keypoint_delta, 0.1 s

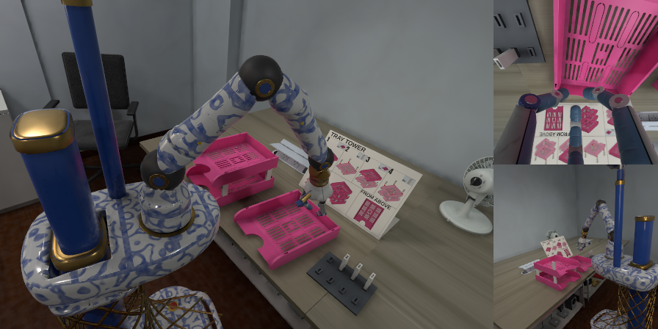R 313 659 738, 22 95 20, -21 -16 96, 26, tips 0 -21 147, 19 11 147, -17 10 146. Base. Camera 822, 5 56 83, 100 -10 0

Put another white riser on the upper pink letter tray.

R539515447504498507505499498t500499500i500500500m500500500 B500500500
